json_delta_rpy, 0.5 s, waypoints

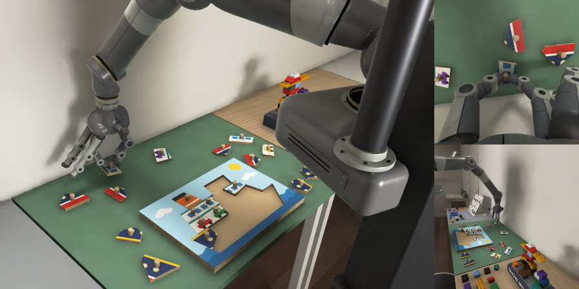R 604 376 71, 0 0 -100, -15 99 0, 8, tips 0 -18 175, 30 118 163, 0 12 177, -30 115 165. Base. Camera -436 630 782, 74 -43 -52, -45 -89 9

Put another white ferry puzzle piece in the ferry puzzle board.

{"arm": {"position": {"x": -86.8, "y": -105.9, "z": 14.2}, "rotation": {"roll": -0.3, "pitch": 0.2, "yaw": -31.3}, "grip": 0.00, "thumb": {"thumb_x": 0.0, "thumb_y": 7.8, "thumb_z": -3.1}, "index": {"index_x": 0.0, "index_y": -13.0, "index_z": 8.9}, "middle": {"middle_x": 0.0, "middle_y": -13.0, "middle_z": -5.0}, "ring": {"ring_x": 0.0, "ring_y": -12.1, "ring_z": 7.6}}, "base": {"forward": -0.1, "left": 0.0, "turn_left": 0.0}}
